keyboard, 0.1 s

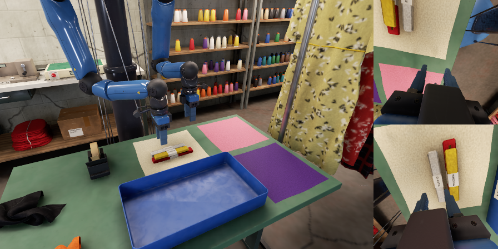R -111 482 737, 1 100 0, 42 0 -91, 42. L 12 453 890, 1 100 1, -42 0 91, 44. Base. Camera 548, 0 49 87, 100 1 0

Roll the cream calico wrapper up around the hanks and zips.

R> a15 f1 w11 x3 L> a10 f7 s4
